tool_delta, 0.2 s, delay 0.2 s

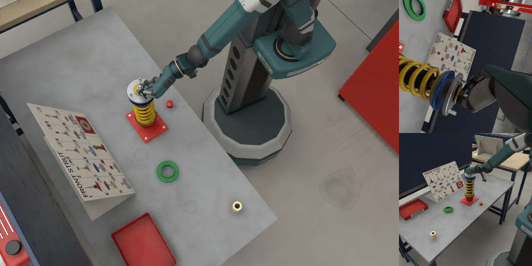R -147 1076 621, -84 50 23, -28 -4 -96, 4, tips 15 33 123, 16 60 125, 7 45 63. Base. Camera 1372, 5 92 39, 100 -6 0

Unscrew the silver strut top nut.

R501502498499500500496t506542476i510458472m500500500 B446498549
